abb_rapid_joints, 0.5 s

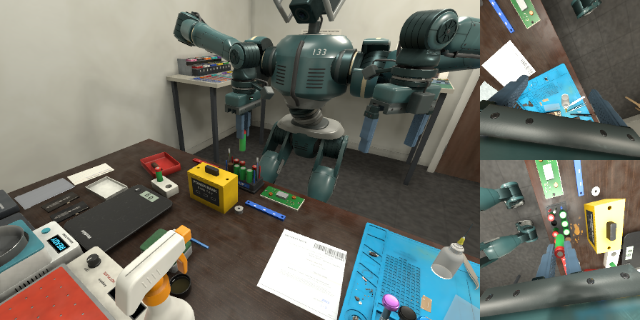R joints 113 19 -108 100 -70 78 -14, 420 -36 176, 0 -1 -100, 100 0 0, 16. L joints 127 67 -115 111 -73 94 -89, 401 324 231, 0 -1 -100, -76 65 -1, 110. Torso joints 309. Base. Camera 950 316 436, -72 -49 -48, -57 82 0
T_ROB_R: MoveAbsJ [112.8,19.3,-107.7,100.4,-70.3,77.8,-14.4], vmax, fine, tool0;
T_ROB_R: g_MoveTo 16.4;
T_ROB_L: MoveAbsJ [127.2,67.2,-114.6,111.0,-73.5,94.2,-89.3], vmax, fine, tool0;
T_ROB_L: g_MoveTo 110.0;
Set_torso [308.7];
Set_base [0.0,0.0,0.0];

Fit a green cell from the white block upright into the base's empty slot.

T_ROB_R: MoveAbsJ [113.3,17.8,-107.1,102.0,-69.7,77.2,-11.4], vmax, fine, tool0;
T_ROB_R: g_MoveTo 8.6;
Set_base [0.1,0.0,0.0];
